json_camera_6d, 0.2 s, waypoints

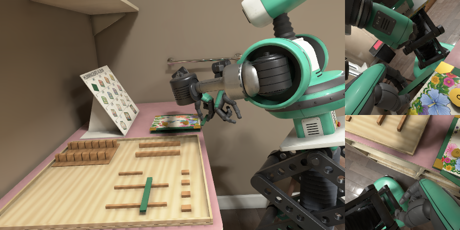R 247 14 1134, 64 72 -26, -72 69 13, 4, tips 16 33 124, 16 60 125, 6 44 75, -10 40 66, -22 39 59. L 147 13 1295, 10 96 26, -92 -1 39, 10, tips 16 -34 125, 23 -60 125, 6 -59 125, -10 -42 59, -22 -41 53. Base. Camera 385, -7 -96 -26
{"right": {"position": [0.247, 0.014, 1.134], "rotation": [-0.266, -0.103, -0.958, -0.717, 0.685, 0.126], "gripper": 0.004, "thumb": [0.016, 0.033, 0.124], "index": [0.016, 0.060, 0.125], "middle": [0.006, 0.044, 0.075], "ring": [-0.010, 0.040, 0.066], "little": [-0.022, 0.039, 0.059]}, "left": {"position": [0.147, 0.013, 1.295], "rotation": [-0.377, 0.283, -0.882, -0.920, -0.007, 0.391], "gripper": 0.010, "thumb": [0.016, -0.034, 0.125], "index": [0.023, -0.060, 0.125], "middle": [0.006, -0.059, 0.125], "ring": [-0.010, -0.042, 0.059], "little": [-0.022, -0.041, 0.053]}, "base": [0.000, 0.000, 0.000]}

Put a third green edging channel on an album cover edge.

{"right": {"position": [0.247, 0.014, 1.134], "rotation": [-0.266, -0.103, -0.958, -0.717, 0.685, 0.126], "gripper": 0.004, "thumb": [0.015, 0.033, 0.124], "index": [0.015, 0.061, 0.125], "middle": [0.006, 0.044, 0.075], "ring": [-0.010, 0.040, 0.066], "little": [-0.021, 0.039, 0.059]}, "left": {"position": [0.152, 0.014, 1.295], "rotation": [-0.378, 0.283, -0.881, -0.920, -0.007, 0.392], "gripper": 0.000, "thumb": [0.017, -0.056, 0.116], "index": [0.021, -0.048, 0.121], "middle": [0.006, -0.049, 0.121], "ring": [-0.010, -0.042, 0.058], "little": [-0.021, -0.041, 0.052]}, "base": [0.000, 0.000, 0.000]}
